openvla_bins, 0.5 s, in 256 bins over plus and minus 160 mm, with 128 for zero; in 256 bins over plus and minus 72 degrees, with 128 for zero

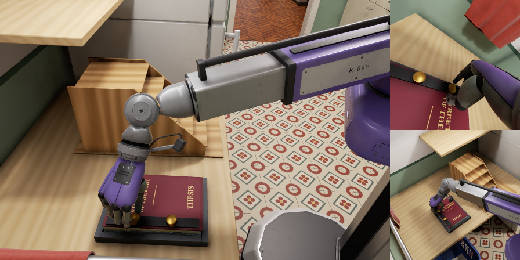R -133 186 592, -4 78 62, -30 58 -76, 14, tips 15 25 122, 15 71 123, 7 36 86, -8 31 78, -19 32 70. Base. Camera 576, 4 -79 -62

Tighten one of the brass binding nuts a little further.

157 116 118 129 108 112 38 128 128 128 128 128 128 128 128 128 128 128 128 128 128 128 128 128 128
